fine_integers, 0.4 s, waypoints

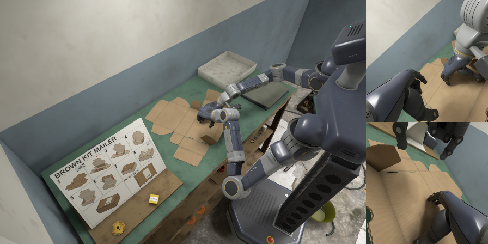R 540 -28 843, 1 1 -100, 78 62 1, 96, tips 15 -12 122, 21 104 124, 4 111 122, -12 108 121, -28 106 101. L 516 84 963, 23 -8 -97, -92 31 -24, 48, tips 15 -3 124, 15 -89 125, 6 -43 74, -10 -40 66, -21 -39 59. Base. Camera 159 822 1840, 38 -56 -74, -83 -55 -1
53960,-2849,84334,13604,28263,125,9600,1483,-1225,12216,2073,10387,12416,369,11138,12218,-1224,10849,12059,-2806,10640,10092,51591,8443,96261,-17408,24287,-3029,4823,1519,-305,12401,1539,-8940,12517,576,-4315,7388,-1024,-4014,6580,-2145,-3896,5926,0,0,0

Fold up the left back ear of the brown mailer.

53846,-2991,83395,13633,28298,-6,8800,1486,-639,12436,2070,10346,12475,370,10566,12477,-1230,10846,12063,-2806,10646,10107,57656,14554,94279,-16096,25763,-2203,2980,1591,-1601,10731,1554,-7862,10824,574,-4312,7467,-1030,-4020,6580,-2116,-3896,5907,-2,3,5
